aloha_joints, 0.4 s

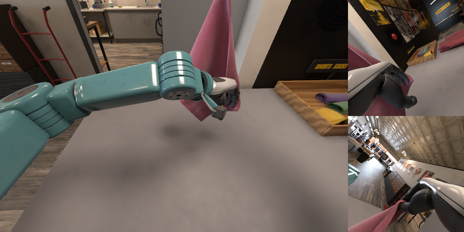R joints 124 38 -74 70 132 -59 -29, 584 -104 1287, 22 53 -82, 32 75 57, 0, tips 17 40 126, 22 51 126, 7 49 126. L joints 97 10 -77 103 52 -58 55, 493 -154 1024, 11 -36 -93, -66 67 -34, 40, tips 15 -20 125, 21 -74 125, 5 -75 125. Torso joints 225. Base. Head 0 43. Camera 186 0 1284, 73 0 -68, 0 -100 0
[1.691, 0.182, -1.337, 1.792, 0.903, -1.005, 0.951, 0.42, 0.015, -0.020, 0.125, 0.021, -0.074, 0.125, 0.005, -0.075, 0.125, 2.171, 0.671, -1.295, 1.227, 2.311, -1.035, -0.505, 0.00, 0.017, 0.040, 0.126, 0.022, 0.051, 0.126, 0.007, 0.049, 0.126, 0.225, 0.000, 0.000, 0.000, 0.000, 0.749]

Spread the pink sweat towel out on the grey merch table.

[1.689, 0.183, -1.337, 1.796, 0.897, -1.004, 0.954, 0.45, 0.015, -0.016, 0.125, 0.021, -0.071, 0.125, 0.004, -0.079, 0.125, 2.171, 0.671, -1.295, 1.227, 2.312, -1.036, -0.506, 0.00, 0.019, 0.076, 0.107, 0.019, 0.027, 0.113, 0.005, 0.037, 0.118, 0.225, 0.000, 0.000, 0.000, 0.000, 0.749]
